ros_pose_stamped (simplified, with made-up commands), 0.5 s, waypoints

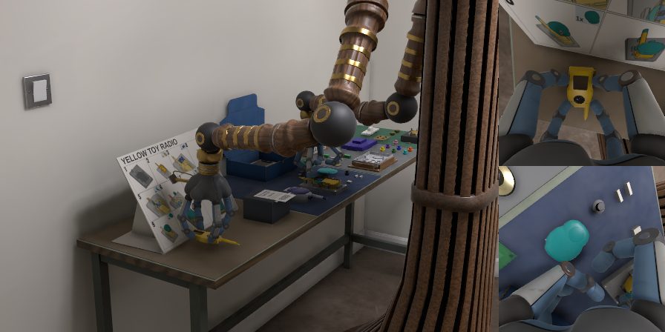R 496 -285 12, -26 2 -96, -19 98 7, 87, tips 0 35 122, 35 0 132, 0 141 160, -34 0 132. L 456 500 46, 5 4 -100, 87 -50 3, 64, tips 0 40 178, 44 -2 178, 3 -44 178, -39 1 178. Base. Camera -669 1949 783, 53 -80 -28, -83 -56 -1
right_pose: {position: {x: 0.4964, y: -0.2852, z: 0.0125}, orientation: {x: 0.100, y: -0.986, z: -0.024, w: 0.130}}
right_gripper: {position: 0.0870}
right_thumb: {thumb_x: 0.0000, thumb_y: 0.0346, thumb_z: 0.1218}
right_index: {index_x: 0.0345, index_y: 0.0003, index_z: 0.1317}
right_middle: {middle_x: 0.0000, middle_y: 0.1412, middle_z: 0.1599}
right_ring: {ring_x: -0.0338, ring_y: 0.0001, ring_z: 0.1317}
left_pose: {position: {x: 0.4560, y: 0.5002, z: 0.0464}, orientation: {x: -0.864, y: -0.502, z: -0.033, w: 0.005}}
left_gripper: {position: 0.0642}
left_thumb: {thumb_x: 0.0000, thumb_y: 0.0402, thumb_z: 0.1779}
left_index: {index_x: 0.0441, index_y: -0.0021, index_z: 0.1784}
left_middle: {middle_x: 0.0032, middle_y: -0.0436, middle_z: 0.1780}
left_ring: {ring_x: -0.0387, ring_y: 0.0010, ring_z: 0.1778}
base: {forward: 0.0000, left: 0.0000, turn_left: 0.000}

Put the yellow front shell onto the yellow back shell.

right_pose: {position: {x: 0.4964, y: -0.2851, z: 0.0125}, orientation: {x: 0.101, y: -0.986, z: -0.024, w: 0.130}}
right_index: {index_x: 0.0346, index_y: 0.0003, index_z: 0.1316}
right_middle: {middle_x: 0.0001, middle_y: 0.1424, middle_z: 0.1588}
right_ring: {ring_x: -0.0339, ring_y: 0.0000, ring_z: 0.1316}
left_pose: {position: {x: 0.4678, y: 0.4526, z: 0.0704}, orientation: {x: -0.968, y: -0.221, z: -0.112, w: 0.034}}
left_gripper: {position: 0.0493}
left_thumb: {thumb_x: 0.0010, thumb_y: 0.0272, thumb_z: 0.1729}
left_index: {index_x: 0.0221, index_y: 0.0059, index_z: 0.1694}
left_middle: {middle_x: -0.0014, middle_y: -0.0225, middle_z: 0.1700}
left_ring: {ring_x: -0.0247, ring_y: -0.0091, ring_z: 0.1718}
base: {forward: 0.0002, left: -0.0001, turn_left: 0.000}
